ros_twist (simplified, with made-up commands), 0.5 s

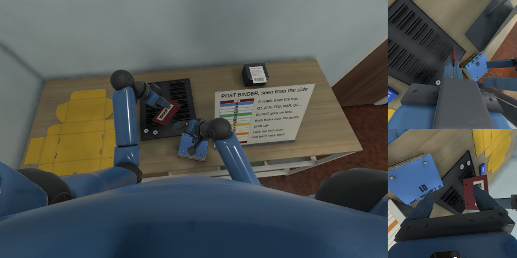R 385 34 165, 31 52 -80, 19 78 59, 94. L 505 121 194, 13 -53 -84, -79 -57 24, 3. Base. Head 0 66. Camera 90 0 854, 41 0 -91, 0 -100 0

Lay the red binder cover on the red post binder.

right_twist: {linear: {x: 0.026, y: 0.034, z: 0.027}, angular: {x: 0.14, y: -0.51, z: 0.42}}
right_gripper: {position: 0.094}
left_twist: {linear: {x: -0.122, y: -0.046, z: 0.010}, angular: {x: -0.65, y: 0.57, z: 0.79}}
left_gripper: {position: 0.000}
cmd_vel: {linear: {x: 0.000, y: 0.000}, angular: {z: 0.000}}
head: {pan: 0.00, tilt: 0.00}
